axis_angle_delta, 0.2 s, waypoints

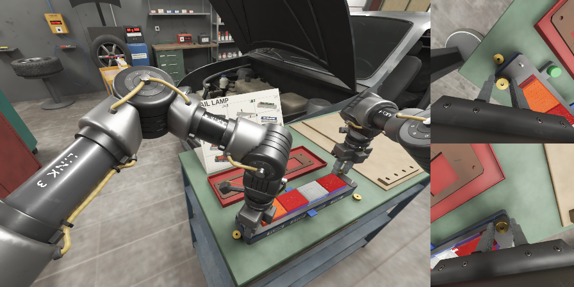R 688 -403 64, 0 0 -100, 28 -96 0, 34. L 421 -59 65, 0 0 -100, 88 -47 0, 34. Base. Camera 137 11 555, 80 10 -59, 12 -99 0

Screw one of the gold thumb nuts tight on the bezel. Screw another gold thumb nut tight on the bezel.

right position: 0.0 0.0 0.0; rotation: 0.00 0.00 1.00 32.6
left position: 0.0 0.0 0.0; rotation: 0.00 0.00 1.00 32.8; gripper: 3.4
base: 0.0 0.0 0.0
